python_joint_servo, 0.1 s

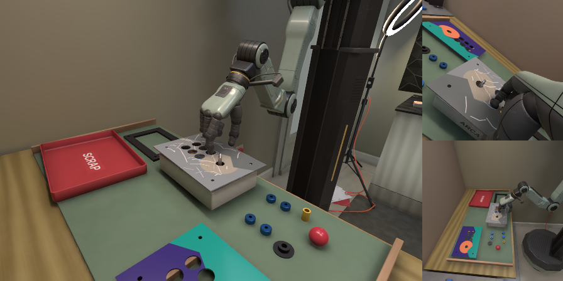R joints -37 10 121 -6 -94 7, 495 311 893, 2 1 -100, 88 47 2, 40, tips 19 15 148, 20 96 150, 8 53 90, -13 48 80. Torso joints 603. Base. Camera 688 861 1166, -26 -87 -41, -96 27 3
arm.servo_j([-0.644, 0.176, 2.117, -0.096, -1.634, 0.117])
arm.gripper.move(0.040)
arm.move_thumb(0.019, 0.015, 0.148)
arm.move_index(0.020, 0.096, 0.150)
arm.move_middle(0.008, 0.053, 0.090)
arm.move_ring(-0.013, 0.048, 0.080)
torso.move(0.603)
base.move(0.000, 0.000, 0.000)

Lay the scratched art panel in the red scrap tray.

arm.servo_j([-0.644, 0.172, 2.114, -0.096, -1.626, 0.118])
arm.move_thumb(0.020, 0.016, 0.148)
arm.move_middle(0.008, 0.052, 0.090)
